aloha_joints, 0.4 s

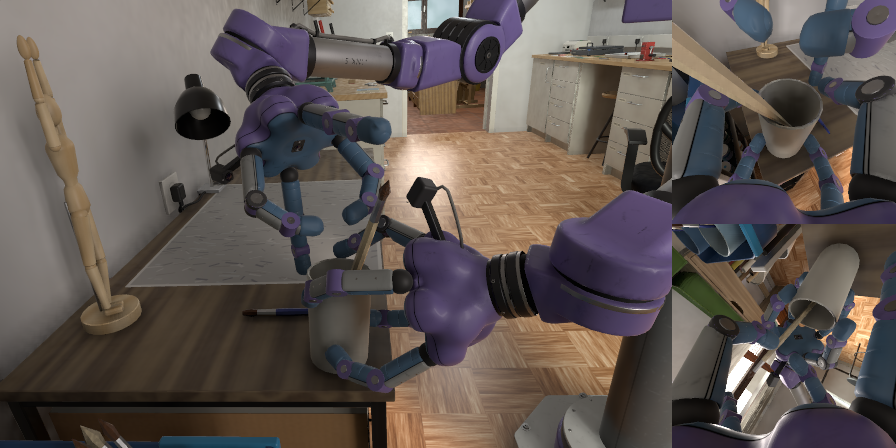R joints 45 12 52 94 -113 -134, 757 -203 180, 15 73 -67, -98 21 1, 25, tips 0 -22 163, 143 0 160, 0 23 163, -142 0 161. L joints 50 -18 14 84 -54 47, 754 -203 74, 34 -86 -37, -56 -50 66, 105, tips 0 73 179, 51 0 178, 2 -52 178, -55 2 179. Camera 1024 119 361, -59 -71 -39, -75 66 -6
[0.872, -0.306, 0.253, 1.461, -0.936, 0.821, 0.54, 0.000, 0.073, 0.179, 0.051, 0.000, 0.178, 0.002, -0.052, 0.178, -0.055, 0.002, 0.179, 0.794, 0.218, 0.905, 1.640, -1.970, -2.335, 0.13, 0.000, -0.022, 0.163, 0.143, 0.000, 0.160, 0.000, 0.023, 0.163, -0.142, 0.000, 0.161]

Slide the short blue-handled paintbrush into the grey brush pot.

[0.871, -0.306, 0.255, 1.460, -0.937, 0.822, 0.52, 0.000, 0.073, 0.179, 0.049, 0.000, 0.177, 0.000, -0.048, 0.178, -0.049, 0.000, 0.178, 0.796, 0.220, 0.909, 1.645, -1.977, -2.327, 0.13, 0.000, -0.022, 0.163, 0.145, 0.000, 0.157, 0.000, 0.022, 0.162, -0.146, 0.000, 0.157]
